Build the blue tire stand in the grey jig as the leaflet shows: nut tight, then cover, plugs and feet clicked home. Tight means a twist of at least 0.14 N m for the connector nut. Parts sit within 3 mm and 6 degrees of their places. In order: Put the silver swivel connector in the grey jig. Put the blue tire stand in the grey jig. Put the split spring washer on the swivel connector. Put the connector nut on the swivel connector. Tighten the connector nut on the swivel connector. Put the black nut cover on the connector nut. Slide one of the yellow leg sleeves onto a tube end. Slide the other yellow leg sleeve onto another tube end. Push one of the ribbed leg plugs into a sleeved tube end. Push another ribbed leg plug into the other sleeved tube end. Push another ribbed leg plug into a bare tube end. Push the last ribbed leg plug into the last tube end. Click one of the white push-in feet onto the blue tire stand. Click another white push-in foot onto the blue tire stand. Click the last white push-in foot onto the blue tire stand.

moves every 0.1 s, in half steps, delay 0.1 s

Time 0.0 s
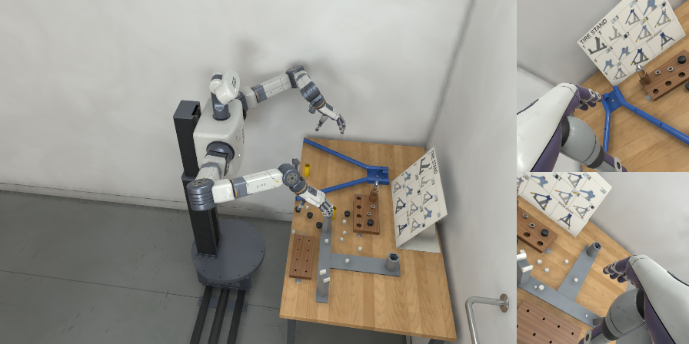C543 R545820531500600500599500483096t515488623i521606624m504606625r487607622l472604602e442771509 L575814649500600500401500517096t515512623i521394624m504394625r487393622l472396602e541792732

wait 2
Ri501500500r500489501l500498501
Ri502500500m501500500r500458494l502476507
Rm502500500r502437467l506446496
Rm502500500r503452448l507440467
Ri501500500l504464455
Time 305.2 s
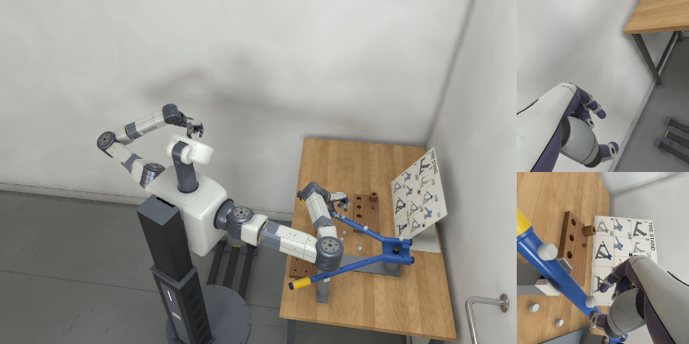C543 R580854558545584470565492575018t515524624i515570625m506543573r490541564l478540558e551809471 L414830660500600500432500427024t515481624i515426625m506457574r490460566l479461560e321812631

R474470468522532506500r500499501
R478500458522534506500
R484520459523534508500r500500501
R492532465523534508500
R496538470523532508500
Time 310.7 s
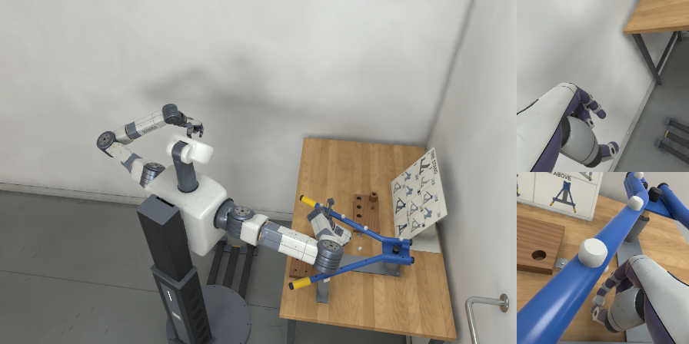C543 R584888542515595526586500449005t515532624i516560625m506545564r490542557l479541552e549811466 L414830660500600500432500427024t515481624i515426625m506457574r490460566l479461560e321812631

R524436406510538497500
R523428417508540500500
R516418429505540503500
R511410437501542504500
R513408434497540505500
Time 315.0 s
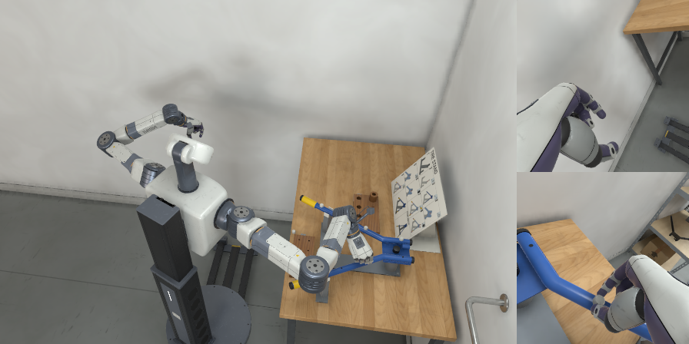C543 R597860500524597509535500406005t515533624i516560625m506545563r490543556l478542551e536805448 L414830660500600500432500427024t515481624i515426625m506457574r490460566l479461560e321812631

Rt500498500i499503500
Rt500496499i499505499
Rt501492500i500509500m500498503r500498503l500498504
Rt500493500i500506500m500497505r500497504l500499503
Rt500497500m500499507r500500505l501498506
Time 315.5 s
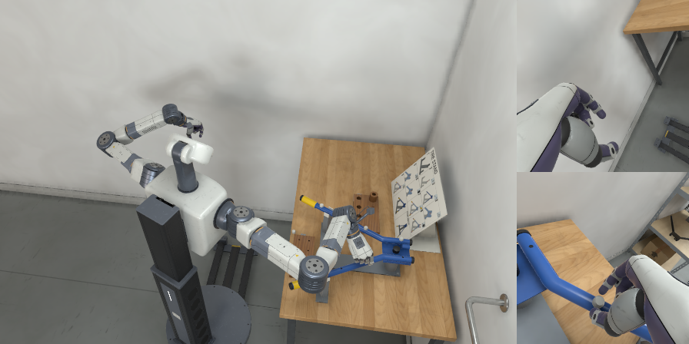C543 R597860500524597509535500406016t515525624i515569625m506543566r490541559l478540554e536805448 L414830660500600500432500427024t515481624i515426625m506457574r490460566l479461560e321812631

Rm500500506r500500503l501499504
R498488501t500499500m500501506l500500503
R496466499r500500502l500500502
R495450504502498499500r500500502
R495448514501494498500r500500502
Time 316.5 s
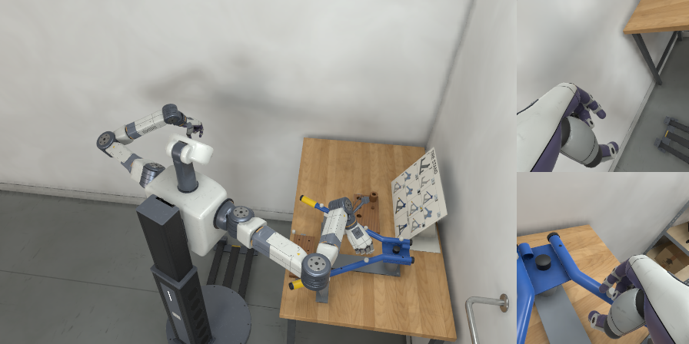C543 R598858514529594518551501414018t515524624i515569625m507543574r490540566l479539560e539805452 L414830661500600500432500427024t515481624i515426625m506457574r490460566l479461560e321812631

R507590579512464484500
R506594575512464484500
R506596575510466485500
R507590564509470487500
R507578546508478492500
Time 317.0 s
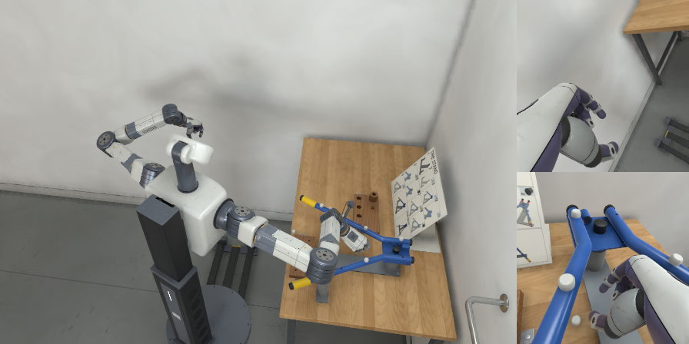C543 R600880533532588534573500432018t515524624i515569625m507543574r490540566l479539560e545808460 L414830660500600500432500427024t515481624i515426625m506457574r490460566l479461560e321812631

R506554523507486494500
R503528510503494497500
R501508502
hold
hold
hold
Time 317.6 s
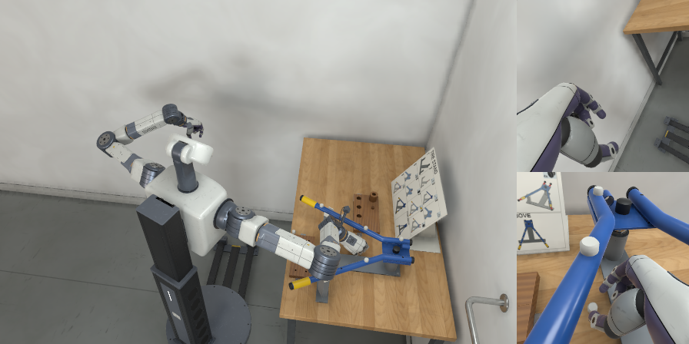C543 R601887537532587539577500436018t515524624i515569625m507543574r490540566l479539560e547810463 L414830660500600500432500427024t515481624i515426625m506457574r490460566l479461560e321812631

R505518503
R508536508
R509548510
R507544510
R505528505
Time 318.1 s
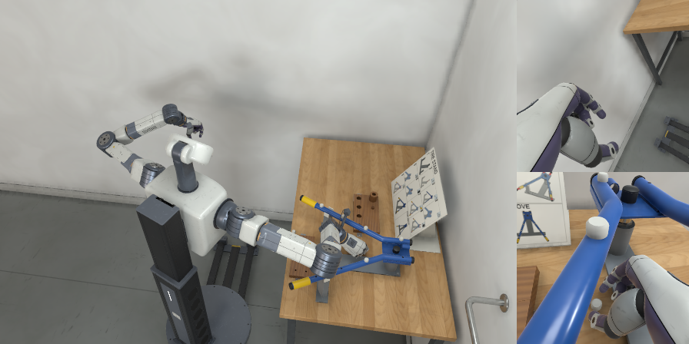C543 R602895538532587539577500436018t515524624i515569625m507543574r490540566l479539560e549812467 L414830661500600500432500427024t515481624i515426625m506457574r490460566l479461560e321812631

hold
hold
Rt500503500i500496500
hold
Rt500503500i500496500
Rt500503500i500496500
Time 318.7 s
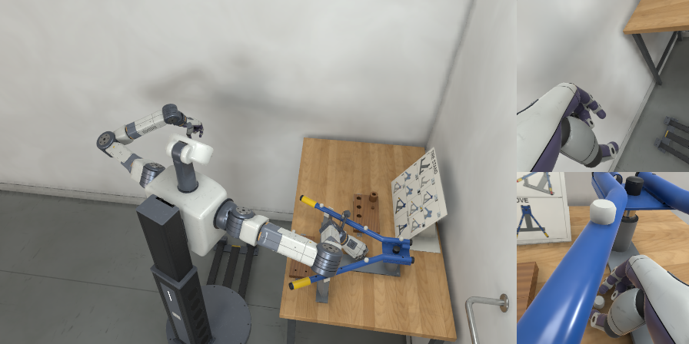C543 R602896538532587539577500436014t515526624i515566625m507543574r490540566l479539560e549813468 L414830660500600500432500427024t515481624i515426625m506457574r490460566l479461560e321812631

Ri500496500
Rt500503500i500496500
Ri500496500
Rt500503500i501496500
Rt500503500i501495500
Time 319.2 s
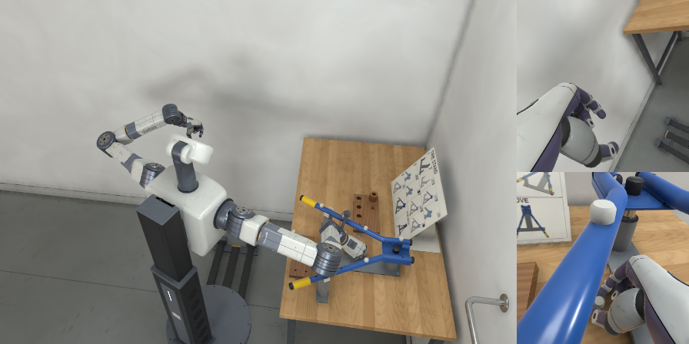C543 R602896538532587539577500436008t515529624i516561625m507543574r490540566l479539560e549813468 L414830660500600500432500427024t515481624i515426625m506457574r490460566l479461560e321812631

Rt500501500i500498499
Rt500506499i500494498m500500498r500500498l500500498
Rt500510497i501490496m500500497r500500497
Rt501511497m500500497r500500497l501500497
Rt501512497i502489497m500500497r500500497
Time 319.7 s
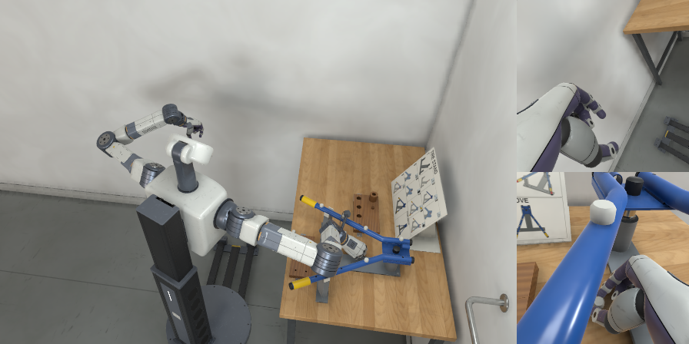C543 R602896538532587539577500436006t515530624i516559625m507543572r490540563l479539558e549813468 L414830660500600500432500427024t515481624i515426625m506457574r490460566l479461560e321812631

Rt501511497m500500497r500500497l501501497
Rm500500497r500500497
Rm500500497r500500497l500500498
Rm500500497r500501497l500500498
R498490499500502500500
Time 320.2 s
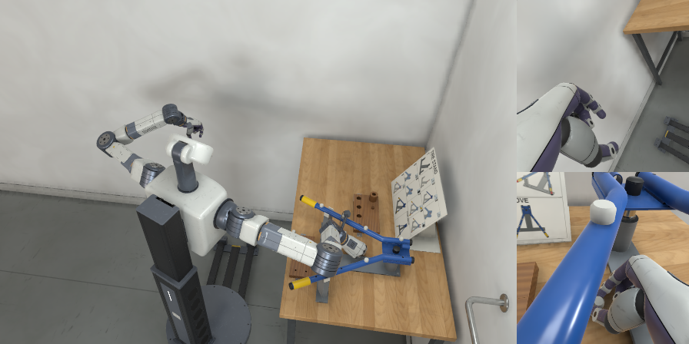C543 R602896538532587539577500436006t515531624i516559626m507544567r490540559l479540554e549813468 L414830660500600500432500427024t515481624i515426625m506457574r490460566l479461560e321812631

R496468495500504500500m500500497l500501498
R499442482500512500500
R504418468499520498500m500501498r499501499
R510406454501526498500
R517402448501532498500m500501499r500501499l500501499
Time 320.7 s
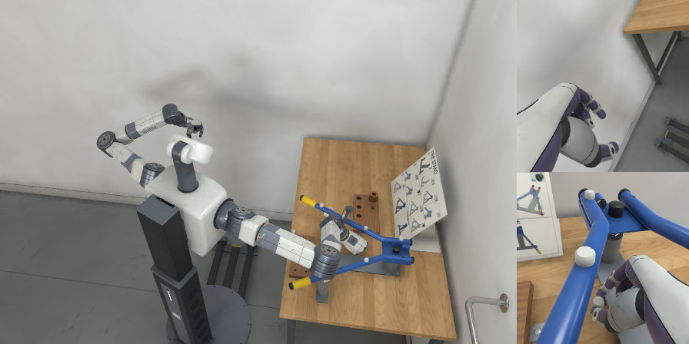C543 R603882533537586535569499428006t515531624i516559626m507545563r490541557l479541552e546809462 L414830660500600500432500427024t515481624i515426625m506457574r490460566l479461560e321812631

R524404444502536499500
R530408444502538499500
R542418443502540499500r500501499
R555426443502540499500
R567438442502540499500
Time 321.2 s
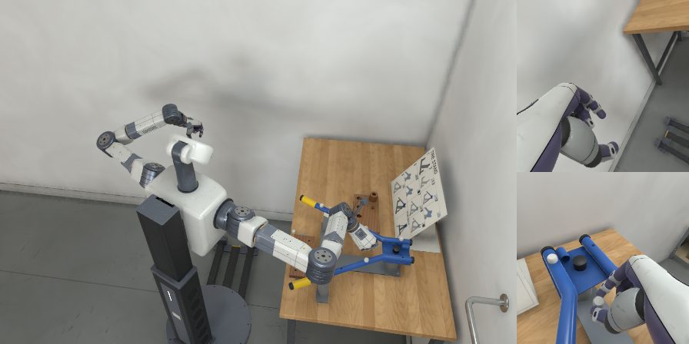C543 R612860518547585523543501410006t515531624i516559626m507545563r490543556l478542551e543806457 L414830660500600500432500427024t515481624i515426625m506457574r490460566l479461560e321812631

R580450443502540499500
R584464444502538499500
R581476447502532499500
R564496455502526499500
R543520469500520500500
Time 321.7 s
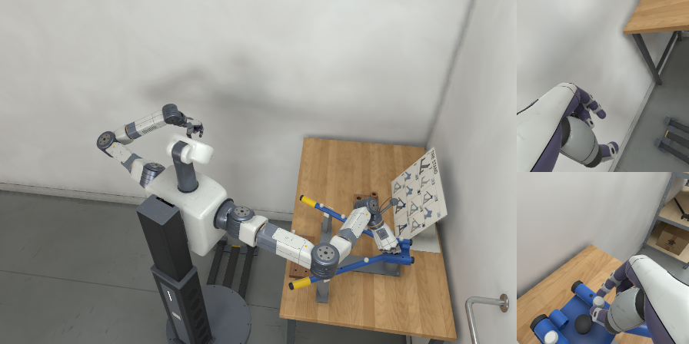C543 R631852505551585510515503401006t515531624i516559626m507545563r490543556l478542551e547808464 L414830660500600500432500427024t515481624i515426625m506457574r490460566l479461560e321812631

R523528485500512500500
R509520495t502511497
hold
hold
hold
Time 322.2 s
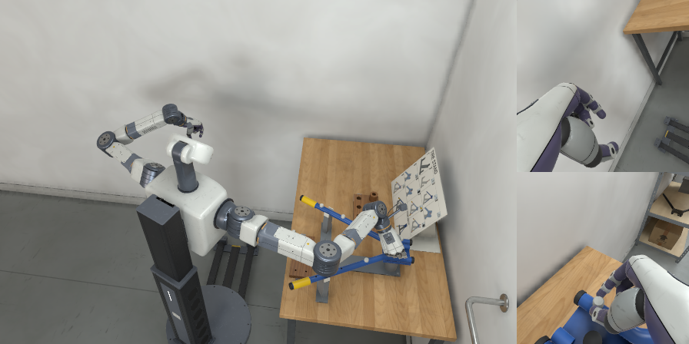C543 R634856503552585508510503401006t516531624i516559626m507545563r490543556l478542551e549809466 L414830660500600500432500427024t515481624i515426625m506457574r490460566l479461560e321812631

R502510499499500502500
R504520499
R502524499499500502500
R500520500
hold
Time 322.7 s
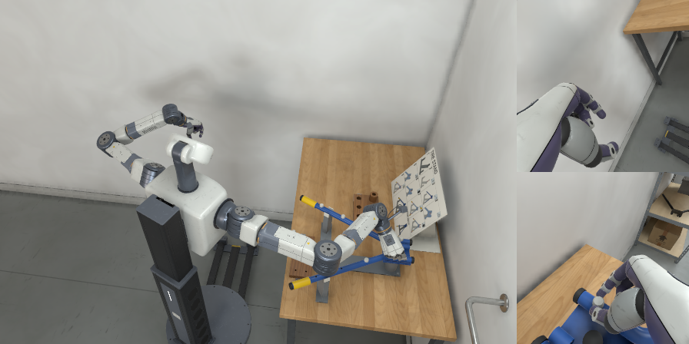C543 R634860502550586507509502400006t516531624i516559626m507545563r490543556l478542551e549809467 L414830660500600500432500427024t515481624i515426625m506457574r490460566l479461560e321812631

R500504500
hold
hold
R500510500t502521493i503480492m500500501r500500501l500500501
R500518500t504534484i506468482
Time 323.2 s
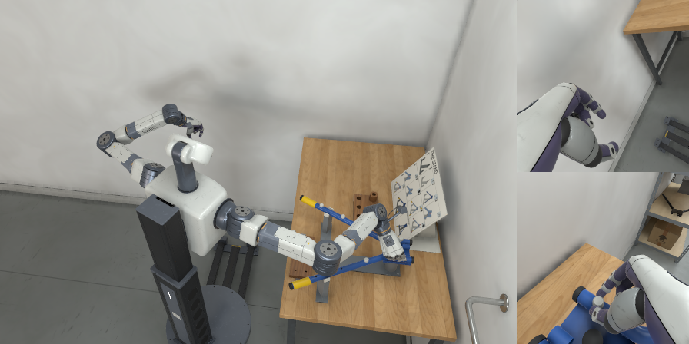C543 R634860502551586507509502400006t516531624i516558625m507545563r490543556l478542551e549809467 L414830660500600500432500427024t515481624i515426625m506457574r490460566l479461560e321812631

R500522500t505540479i508463477
R500524500t504540479i509462476
R502522501i508462477m500500499
Rr499501499l501500499
R502512501
R502502499
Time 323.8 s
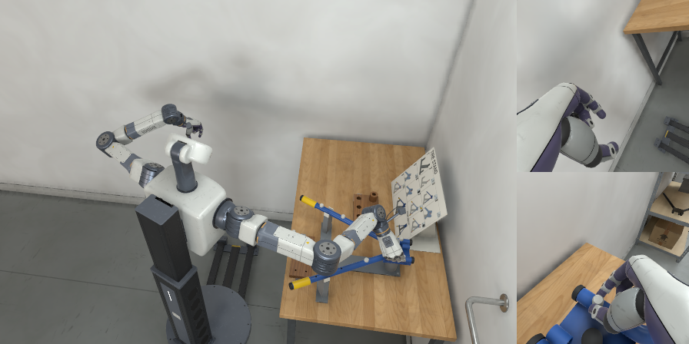C543 R634861502552585507509502400004t518533624i516558625m507545563r490543556l478542551e549809467 L413830661500600500432500427024t515481624i515426625m506457574r490460566l479461560e321812631

R502494499
R502488499501500502500
hold
R500490500
hold
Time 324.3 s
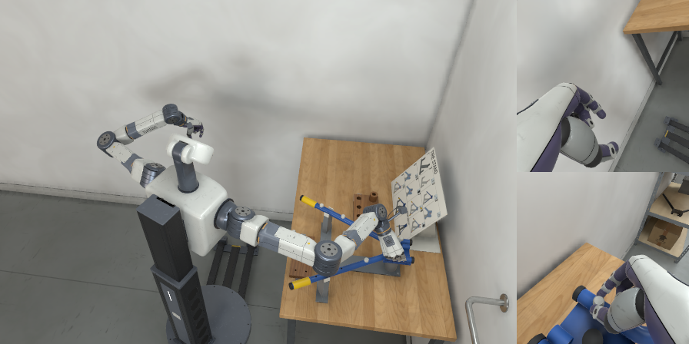C543 R634860503550586507510503400004t516533624i516558625m507545563r490543556l478542551e549809467 L414830660500600500432500427024t515481624i515426625m506457574r490460566l479461560e321812631

hold
R500494500t502521492i504478490
R498496501t501500500i500499500
Rt500498500i499502500
R500498500t500497500i498504500
Rt500493499i499509499m500500502r500499502l500499501
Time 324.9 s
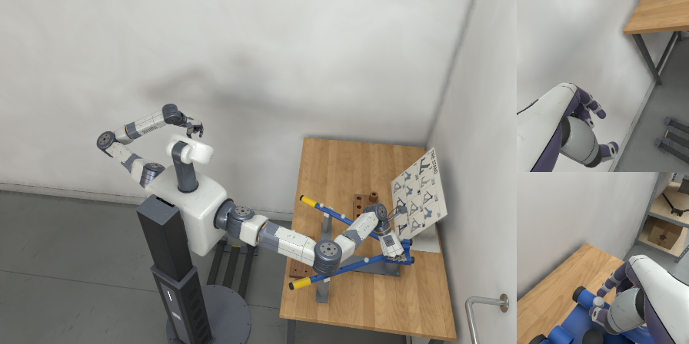C543 R634860503551586507510503400009t516529624i515561626m507545563r490543556l478542551e549809467 L414830660500600500432500427024t515481624i515426625m506457574r490460566l479461560e321812631

Rt500493500i500509499m500500504r500498505l501497503
Rt500497501i500506500m500498505r500499504l501498505
Rt499500501m499498508r501497504l500499503
Ri500499500m499499507r500498504l500500502
R496488499i500499500m500500502l500500502
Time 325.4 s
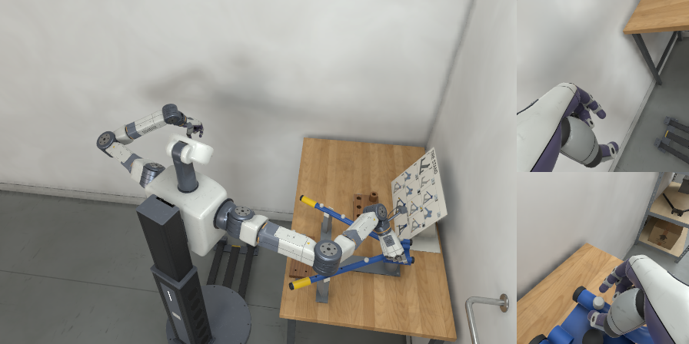C543 R634860503550586507510503401017t515524625i515570625m506543572r490540562l478539555e549809467 L414830660500600500432500427024t515481624i515426625m506457574r490460566l479461560e321812631

R491466498m500501502r500500502
R483448505498494501500r500500502l500500502
R471442514494482502500
R457452526492470502500m500500501l501500502
R448466537490464501500r500501501
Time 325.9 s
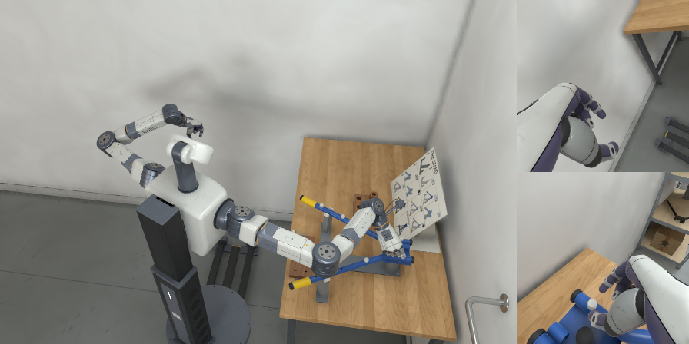C543 R629850505549587510520500402017t515524625i515569625m506543574r490540565l478539558e547807462 L414830660500600500432500427024t515481624i515426625m506457574r490460566l479461560e321812631

R445478542490462501500
R447486542488460501500
R449492541488460503500
R451494541490460503500
R454494538490460503500
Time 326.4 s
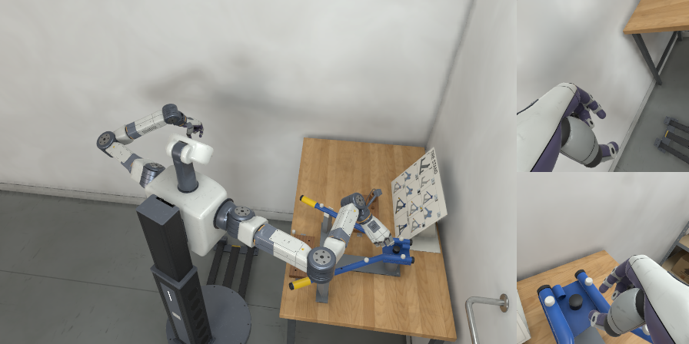C543 R616846515544588517551491414017t515524625i515569625m506543574r490540566l479539559e542805456 L414830660500600500432500427024t515481624i515426625m506457574r490460566l479461560e321812631

R454494538490458501500
R456494537490460501500
R458494536490460501500
R460492534488460503500e487500485
R459492532488460503500
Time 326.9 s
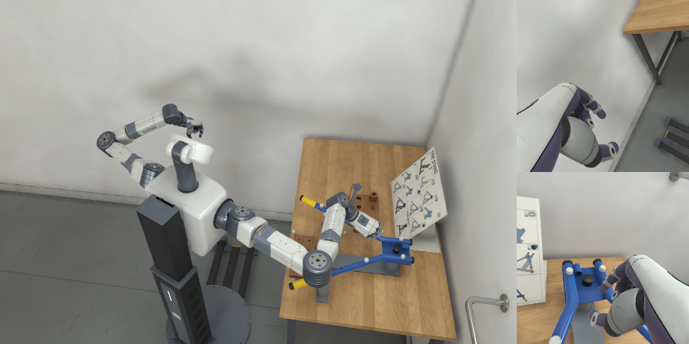C543 R605844524536591522576485437017t515524625i515569625m506543574r490540566l479539559e539803451 L414830660500600500432500427024t515481624i515426625m506457574r490460566l479461560e321812631

R460492534490460503500
R459494532490460501500
R459492532490460501500
R461492532488460501500
R461490532488460503500
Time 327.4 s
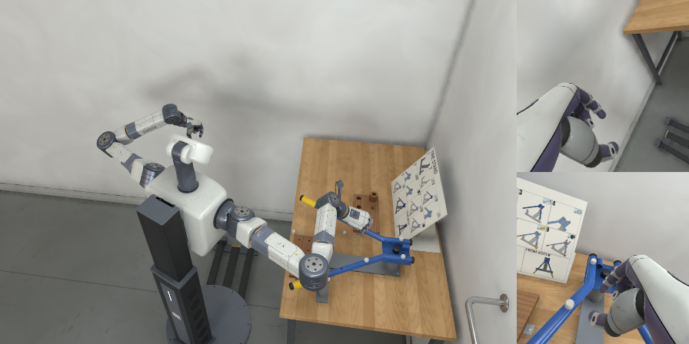C543 R594843532527593524593481468017t515524625i515569625m506543574r490540566l479539559e535802448 L414830660500600500432500427024t515481624i515426625m506457574r490460566l479461560e321812631

R462490533488460503500
R461490532490460503500
R461490532490460501500
R461490532490460501500
R462490533490460501500
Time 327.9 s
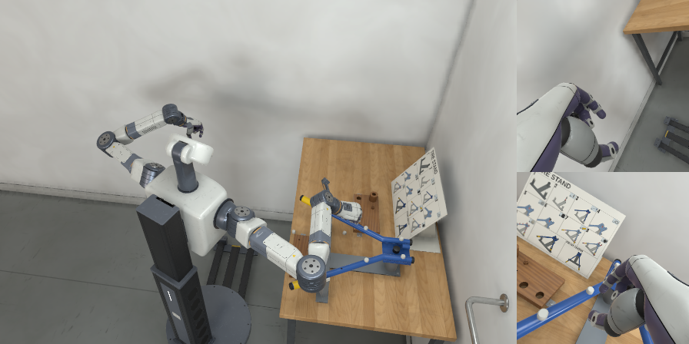C543 R584840540518596522598481502017t515524625i515569625m506543574r490540566l479539559e534801446 L414830660500600500432500427024t515481624i515426625m506457574r490460566l479461560e321812631

R460488534490460503500
R460488534488460503500
R460488534488458503500
R458488535488458501500
R458488535490460501500
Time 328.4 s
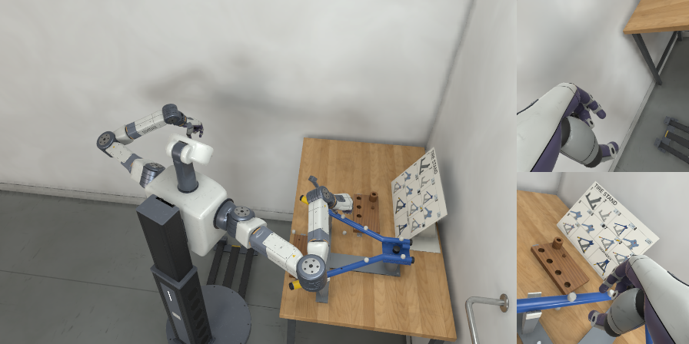C543 R574837548510598517592484537017t515524625i515569625m506543574r490540566l479539559e535801447 L414830660500600500432500427024t515481624i515426625m506457574r490460566l479461560e321812631

R456488535490460503500
R456488537490460503500
R452486538488460503500
R453486540488460501500
R451486541488460503500
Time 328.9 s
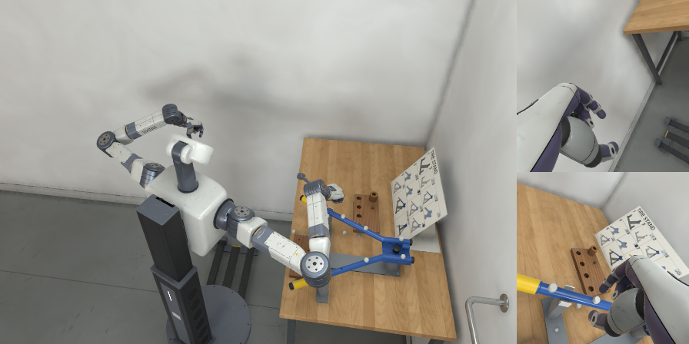C543 R563834557504599510574490567017t515524625i515569625m506543574r490540566l479539559e540803453 L414830660500600500432500427024t515481624i515426625m506457574r490460566l479461560e321812631

R448486544490460503500
R442484547490460503500
R442484547490462501500
R442484547490466501500
R456488537492474502500
